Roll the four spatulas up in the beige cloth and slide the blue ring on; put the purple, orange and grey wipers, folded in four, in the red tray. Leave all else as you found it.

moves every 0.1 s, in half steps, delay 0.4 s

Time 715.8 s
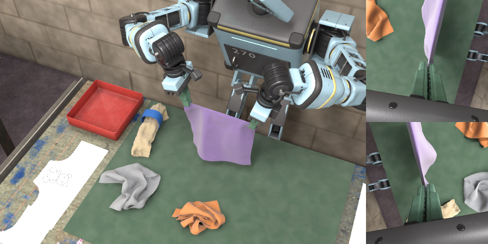C549 R499763495522597489456500410003e454742563 L547762472478597510543500590002e628740484

hold
L500500500
R503500503500502500500 L500500500500502500500
R510502515500510500500 L500502503500510500500
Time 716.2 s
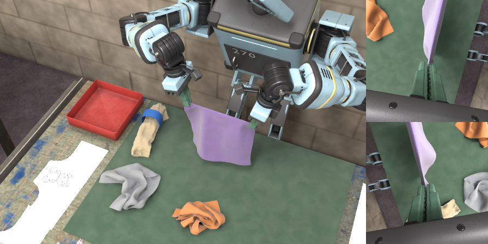C549 R499763495522597489456500410003e454742563 L547762472478597510543500590002e628740484

R521504528501516501500 L499504507500516500500
R524506533501518501500 L497506509499520499500
R524504533501520501500 L499506507499522499500
R525504532501520499500 L499504507500520500500
R526506530501520499500 L499504507500520500500
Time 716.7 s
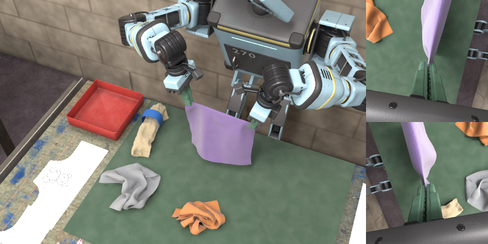C549 R501763497521597488452500412003e453742564 L547762472479597511548500588002e628740484

R525506532503520500500 L499506507500520500500
R524504533501520501500 L499506507499520499500
R525504532501520501500e495488511 L499506507499520499500
R525504532501520501500e499486507 L499506507500520500500
